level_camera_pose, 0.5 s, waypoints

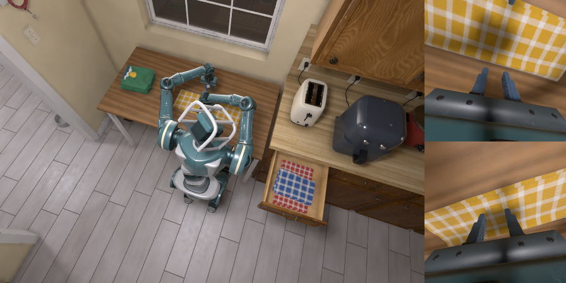R -10 1400 907, 6 98 20, -92 -3 40, 39. L 6 1358 1050, 2 100 -5, -96 3 29, 30. Base. Camera 2278, 2 91 42, 100 -2 0
R498850477506598520408497540039 L501840512502600495404503529030 B500500500

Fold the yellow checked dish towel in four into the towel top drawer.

R494851478507598518406500534039 L505841511498600495406500534030
